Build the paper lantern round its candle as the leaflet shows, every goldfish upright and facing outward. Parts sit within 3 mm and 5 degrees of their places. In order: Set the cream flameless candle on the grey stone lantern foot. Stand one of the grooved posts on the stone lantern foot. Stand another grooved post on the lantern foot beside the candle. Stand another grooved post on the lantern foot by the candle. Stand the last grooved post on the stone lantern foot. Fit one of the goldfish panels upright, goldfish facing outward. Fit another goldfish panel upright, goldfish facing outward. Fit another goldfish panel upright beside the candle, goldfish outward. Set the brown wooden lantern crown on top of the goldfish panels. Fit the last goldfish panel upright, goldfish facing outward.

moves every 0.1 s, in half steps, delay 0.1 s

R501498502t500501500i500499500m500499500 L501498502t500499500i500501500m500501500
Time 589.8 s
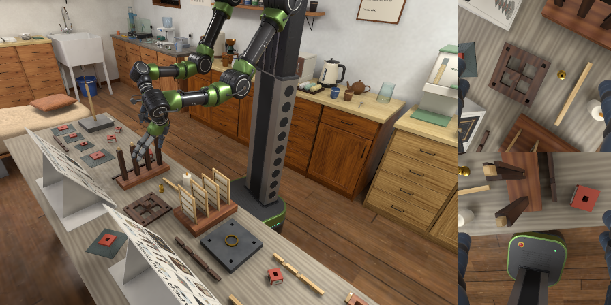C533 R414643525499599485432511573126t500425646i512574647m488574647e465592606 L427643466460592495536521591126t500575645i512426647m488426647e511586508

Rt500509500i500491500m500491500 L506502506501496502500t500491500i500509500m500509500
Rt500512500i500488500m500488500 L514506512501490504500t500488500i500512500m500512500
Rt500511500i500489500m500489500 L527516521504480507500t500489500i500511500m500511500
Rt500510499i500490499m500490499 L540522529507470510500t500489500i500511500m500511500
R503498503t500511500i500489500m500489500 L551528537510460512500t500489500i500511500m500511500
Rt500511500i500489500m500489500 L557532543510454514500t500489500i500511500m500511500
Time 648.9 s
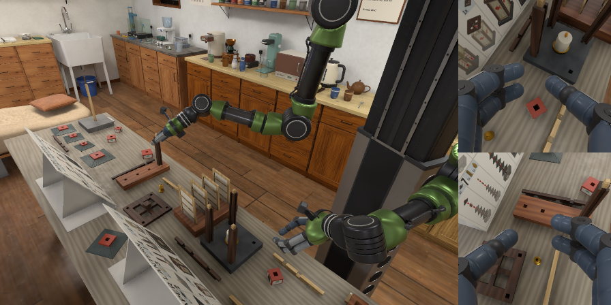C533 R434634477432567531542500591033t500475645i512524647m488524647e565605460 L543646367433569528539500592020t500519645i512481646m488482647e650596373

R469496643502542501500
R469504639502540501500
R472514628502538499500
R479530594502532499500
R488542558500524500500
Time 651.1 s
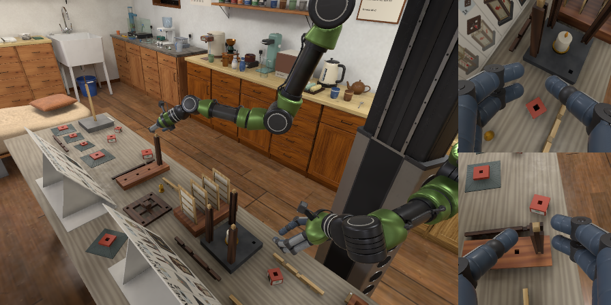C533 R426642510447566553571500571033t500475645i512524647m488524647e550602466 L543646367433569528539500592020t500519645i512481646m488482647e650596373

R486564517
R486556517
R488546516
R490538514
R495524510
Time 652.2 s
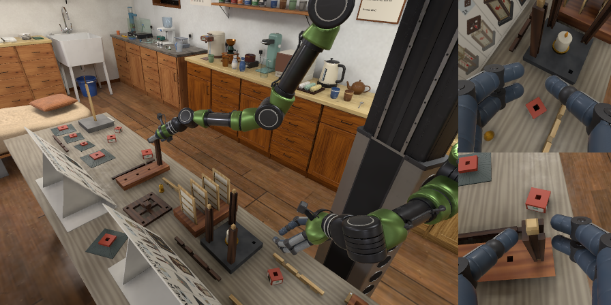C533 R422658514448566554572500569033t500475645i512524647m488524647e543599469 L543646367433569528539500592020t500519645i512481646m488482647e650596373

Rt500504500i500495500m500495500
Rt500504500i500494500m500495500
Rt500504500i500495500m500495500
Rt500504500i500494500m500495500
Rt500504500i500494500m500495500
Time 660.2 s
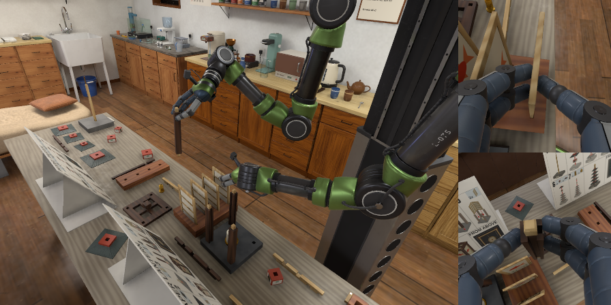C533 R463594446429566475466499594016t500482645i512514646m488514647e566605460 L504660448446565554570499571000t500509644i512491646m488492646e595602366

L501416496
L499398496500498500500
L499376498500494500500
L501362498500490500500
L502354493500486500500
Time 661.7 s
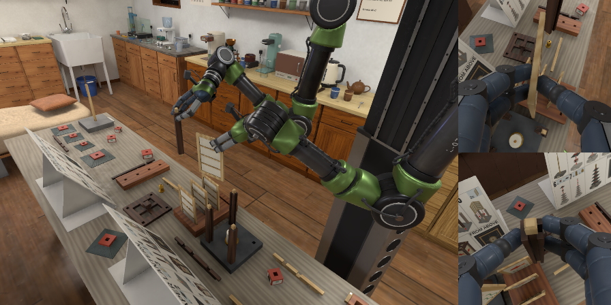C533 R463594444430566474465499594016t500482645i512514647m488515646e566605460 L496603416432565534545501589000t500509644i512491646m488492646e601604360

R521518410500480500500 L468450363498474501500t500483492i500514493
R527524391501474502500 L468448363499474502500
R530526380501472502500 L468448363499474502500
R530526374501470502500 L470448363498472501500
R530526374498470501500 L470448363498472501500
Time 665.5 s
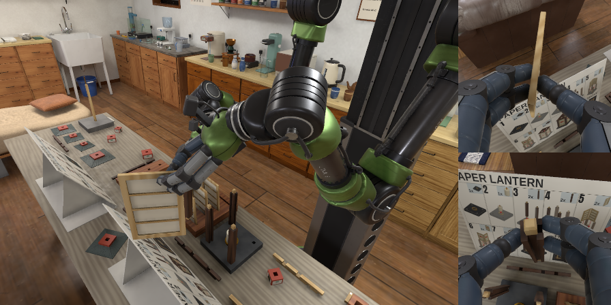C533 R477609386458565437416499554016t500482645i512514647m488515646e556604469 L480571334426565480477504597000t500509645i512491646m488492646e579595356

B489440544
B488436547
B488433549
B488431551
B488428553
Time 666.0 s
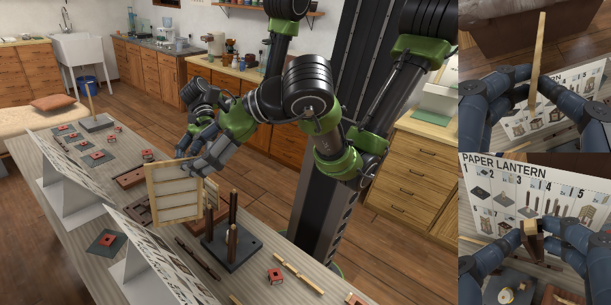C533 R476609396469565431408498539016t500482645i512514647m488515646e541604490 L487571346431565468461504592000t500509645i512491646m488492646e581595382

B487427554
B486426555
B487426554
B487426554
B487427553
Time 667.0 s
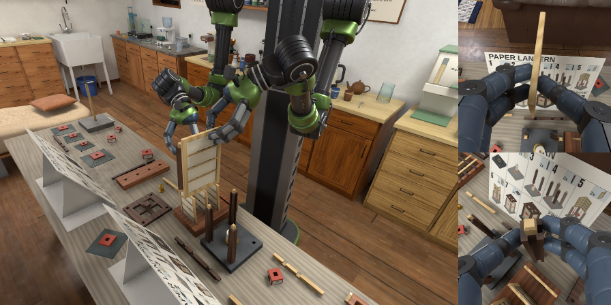C533 R466609417498565424400499501016t500482645i512514647m488515646e488604530 L495571375448565444429504571000t500509645i512491646m488492646e568595447

R502498501501500502500 B490447539
B491452535
R504498501 B492458531
B493464527
B494470522
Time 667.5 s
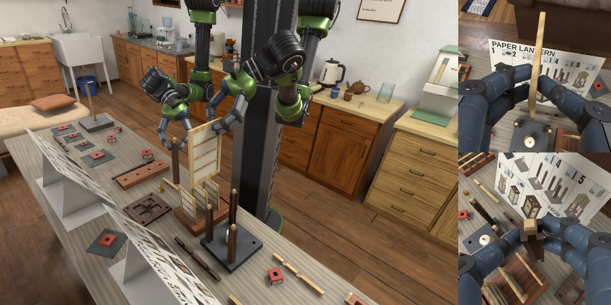C533 R462609423507565425401498489016t500482645i512514647m488515646e470604538 L496571385455565438421504561000t500509645i512491646m488492646e559595465

B495477517
B496484512
B498491507
hold
hold
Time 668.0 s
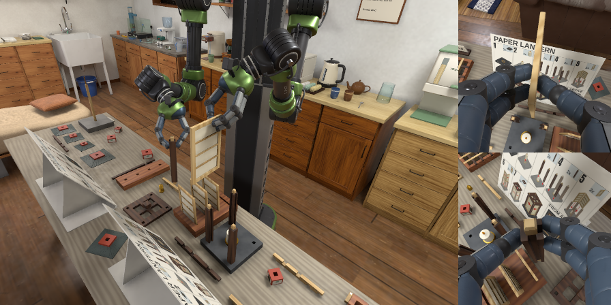C533 R460609425510565425401498485016t500482645i512514647m488515646e464604539 L496571388458565437419504558000t500509645i512491646m488492646e556595470

hold
hold
hold
hold
R516502497500496500500
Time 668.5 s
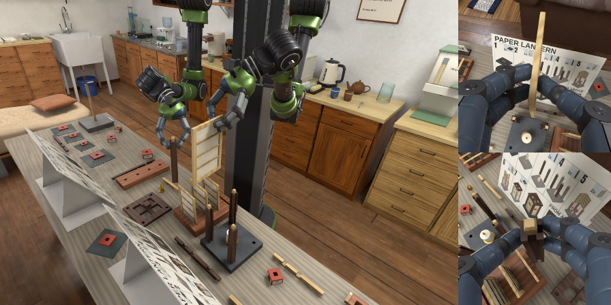C533 R461609424510566425401498485016t500482645i512514647m488515646e464604539 L496571387458565437419504558000t500509645i512491646m488492646e556595470

R536508489500492500500
R567516479500486500500
R591524470500482500500
R611526466500478500500
R620530461500476500500t500508497m500495498
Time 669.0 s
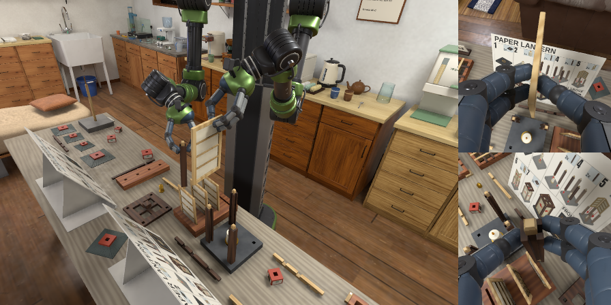C533 R471611421515566426402498478016t500482645i512514647m488515646e464604538 L496571387458565437419504558000t500509645i512491646m488492646e556595470

R624530462500476500500
R626532461499474498500
R628530461498474499500
R628532461499474498500
R626532459500474500500
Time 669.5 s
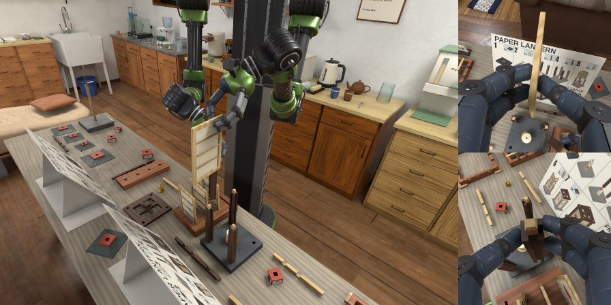C533 R495618413527566429407498463016t500482645i512515647m488515646e466603530 L496571387458565437419504558000t500509645i512491646m488492646e556595470

R626534459500474500500
R622542461500474500500
R617554464499474498500
R601574469499474498500
R583594477499476498500 Lt500484493i500515492
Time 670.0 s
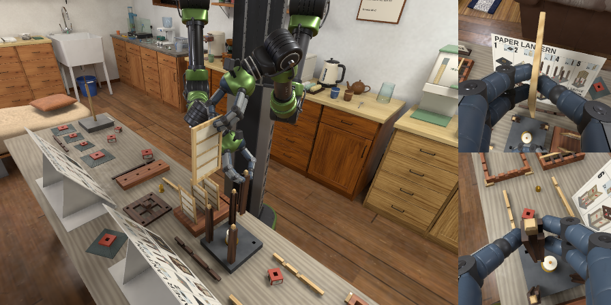C533 R519626405539566435415498447016t500482645i512515647m488515646e471600518 L496571387458565437419504558000t500509645i512491646m488492646e556595470

R556608485500480500500
R533614492500482500500
R514602498
R505582503499490498500
R499550504
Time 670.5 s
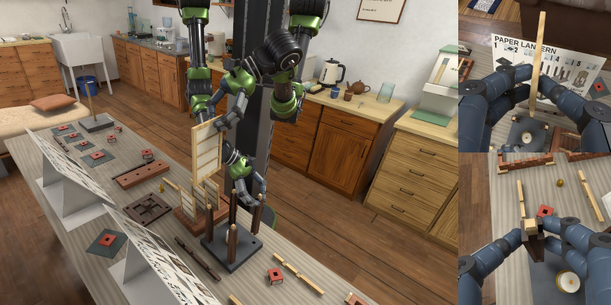C533 R529647402546566440422498437016t500482645i512515647m488515646e474596509 L496571387458565437419504558000t500509645i512492646m488492646e556595470

hold
R499506502
hold
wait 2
R498506501500498500500
R498512501501496498500
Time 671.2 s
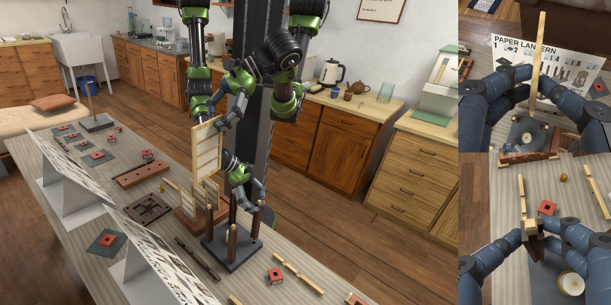C533 R529652402548565441423499436016t500482645i512515647m488515646e474595507 L496571387458565437419504558000t500509645i512492646m488492646e556595470

R498516501
R499518502
R499516502
R499516502
R499518502
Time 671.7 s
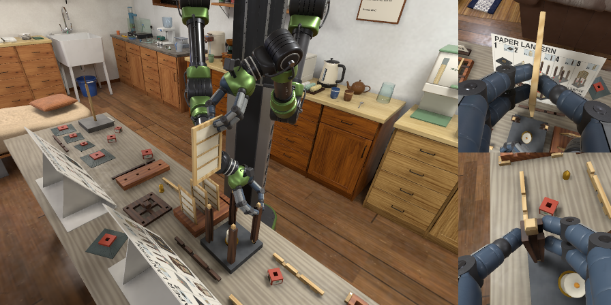C533 R529655402550565443425500434016t500482645i512515647m488515646e474593504 L496571387458565437419504558000t500509645i512492646m488492646e556595470

R499518502
R499514502
hold
hold
hold
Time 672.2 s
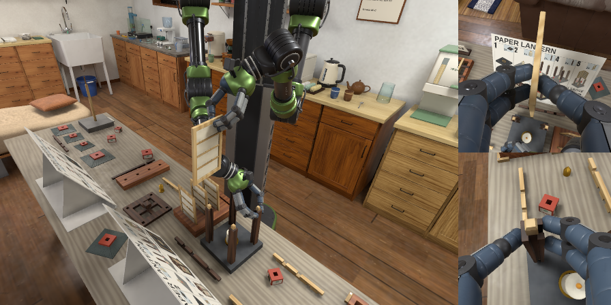C533 R529658402550565443425500434016t500482645i512515647m488515646e475593503 L496571387458565437419504558000t500509645i512492646m488492646e556595470

hold
Rt500504499i500496499m500497500
Rt500499500i500499500m500499500
Rt500498500i500502500m500501500
Rt500497500i500503500m500503500
Rt500497500i500504500m500504500
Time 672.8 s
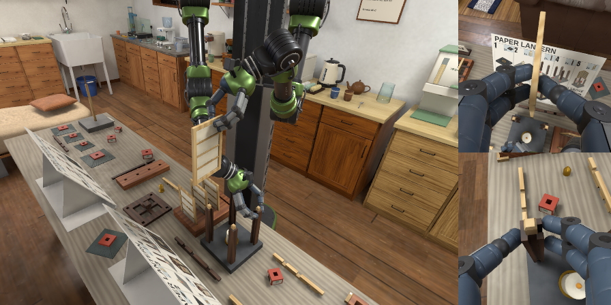C533 R529658402550565443425500434019t500480645i512516647m488516647e475593503 L496571387458565437419504558000t500509645i512492646m488492646e556595470

Rt500494500i500508500m500507500
Rt500496500 Li500514493
hold
Rm500502500
hold
R497488505m500501500
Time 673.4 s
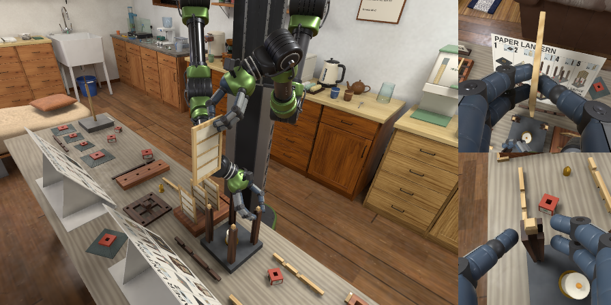C533 R529658402550565443425500434032t500475645i512524647m488523647e475593503 L496571387458565437419504558000t500509645i512492646m488492646e556595470

R493472511
R487446519
R479420527
R464402534
R446398542500504500500
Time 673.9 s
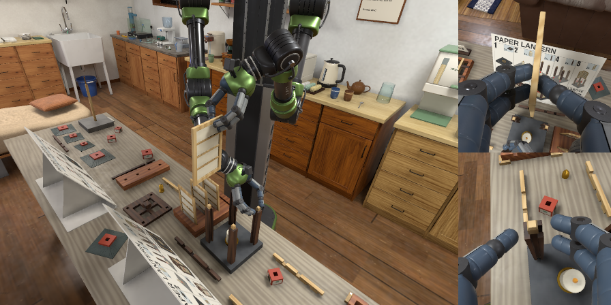C533 R527652404550565443425500434032t500475645i512524647m488524647e473595507 L496571387458565437419504558000t500509645i512492646m488492646e556595470

R421416543502508501500t500504501i500494500m500495500 L501506510
R396448544502514501500 L505520522500502500500
R377476542502518501500t500504500m500495500 L509542543499504498500
R366494541503522503500t500503499i500497499m500497499 L516564564499506498500
R362500540503524503500t500502500i500499500m500499500 L521584583498508499500
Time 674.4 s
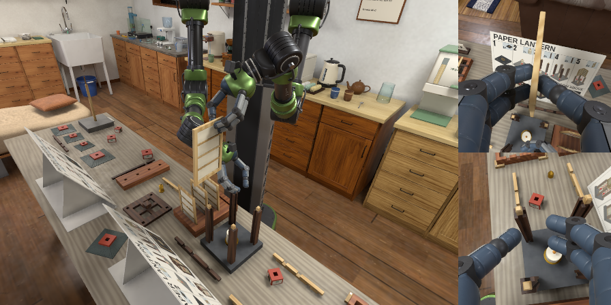C533 R509638412545566440420500440023t500479646i512519647m488519647e467601523 L497575391457565437419504559000t500509645i512492646m488492646e558598476

R362502540503524503500t500501500 L524596593498510499500
R364502542505522503500 L526602599498510499500
R367502539503522503500 L526604599499510498500
R381502534503520503500 L525606595499510498500
R402502528502518501500 L523608587499510498500
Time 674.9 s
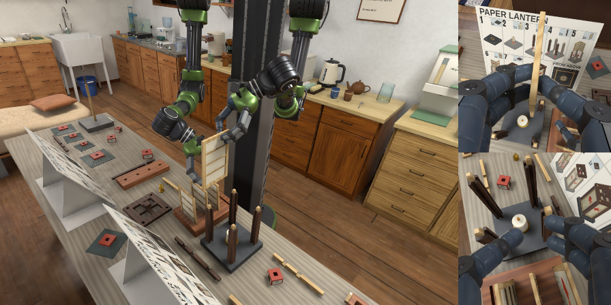C533 R485638418535568436413500451021t500480645i512518647m488519647e464603531 L501592407454564439423505563000t500509645i512492646m488492646e565604496

R431500519502512501500 L519602569499510498500
R462500512 L514590546
L508566525499504498500
L504540511
hold
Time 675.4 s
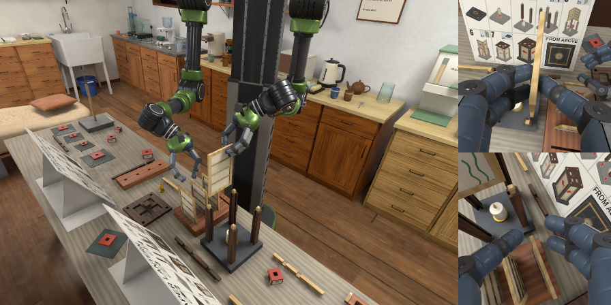C533 R471638422530569434409500459021t500480645i512518647m488519647e463604534 L504611419452565441427507568000t500509645i512492646m488492646e572605515

hold
hold
hold
L507502496502502501500
L512504490
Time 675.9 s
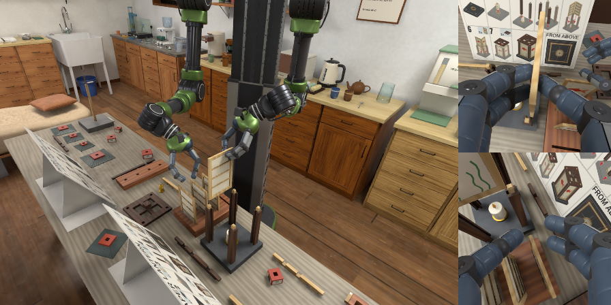C533 R471638422530569434409500459021t500480645i512518647m488519647e463604534 L504613419452565441427507568000t500509645i512492646m488492646e573605516

L512510486
L509514489502502501500
L506518494
L504520499
L501516504
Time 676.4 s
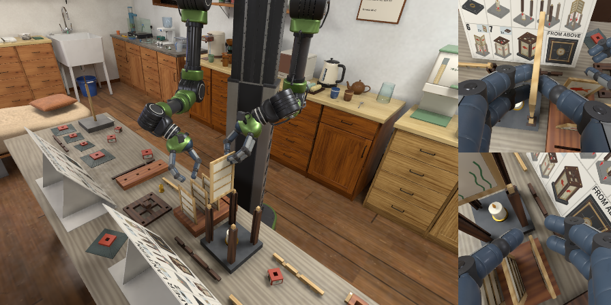C533 R471638422530570434409500459021t500480645i512518647m488519647e463604534 L506616417450566443428505569000t500509645i512492646m488492646e572605515

L501510504
hold
hold
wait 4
L499500502
L499506502
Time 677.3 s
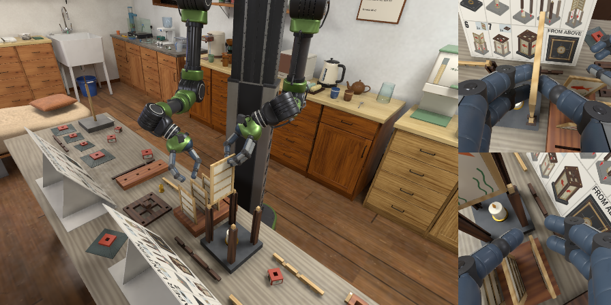C533 R471638422530570434409500459021t500480645i512518647m488519647e463604534 L506618417450566443428505569000t500509645i512492646m488492646e572605516

L499512502
L501516502
L501516502
L501512502
hold
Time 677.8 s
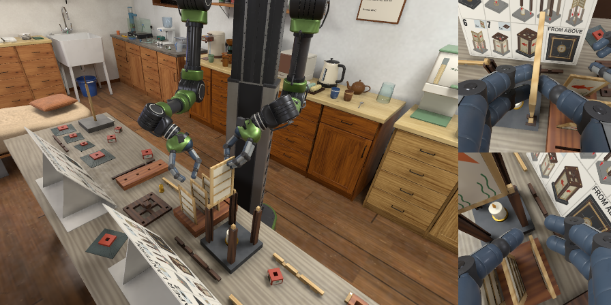C533 R471638422530570434409500459021t500480645i512518647m488519647e463604534 L506620417450566443428505569000t500509645i512492646m488492646e572605516

hold
hold
hold
L501514502
L501530502
L501550502
